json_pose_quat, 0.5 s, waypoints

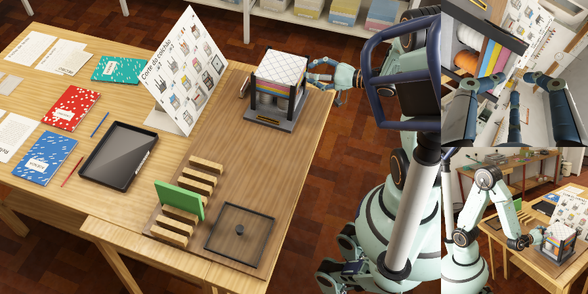R 411 -181 229, 95 19 -23, 24 -1 97, 36, tips 0 -26 147, 22 13 147, -22 13 146. Base. Camera -40 807 1257, 40 -44 -80, -79 -61 -6
{"arm": {"position": [0.411, -0.181, 0.229], "rotation": [0.379, 0.513, 0.593, 0.491], "gripper": 0.036, "thumb": [0.000, -0.026, 0.147], "index": [0.022, 0.013, 0.147], "middle": [-0.022, 0.013, 0.146]}, "base": [0.000, 0.000, 0.000]}

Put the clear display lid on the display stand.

{"arm": {"position": [0.403, -0.110, 0.256], "rotation": [0.242, 0.631, 0.598, 0.431], "gripper": 0.037, "index": [0.023, 0.013, 0.147], "middle": [-0.023, 0.013, 0.146]}}
